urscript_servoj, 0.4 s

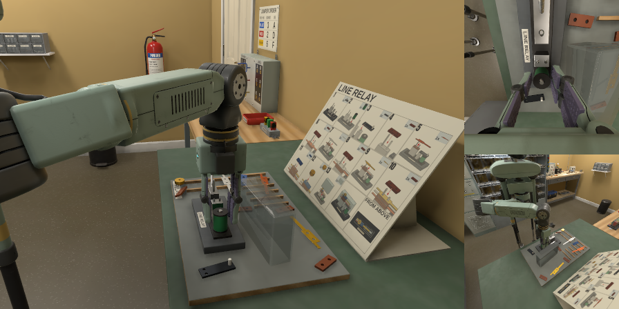R joints 53 108 -81 115 -69 90 -43, 646 56 923, -1 0 -100, 96 28 -1, 35. Torso joints 618. Base. Camera 696 -510 1266, -5 93 -37, 100 5 1
servoj([0.9278, 1.8936, -1.4107, 2.0097, -1.2079, 1.5791, -0.7432])
rq_move(180)
set_torso([0.618])
set_base([0.000, 0.000, 0.0000])

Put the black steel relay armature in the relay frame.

servoj([0.9331, 1.9099, -1.3837, 1.9940, -1.1823, 1.6005, -0.7497])
rq_move(181)
set_base([0.000, 0.000, 0.0001])
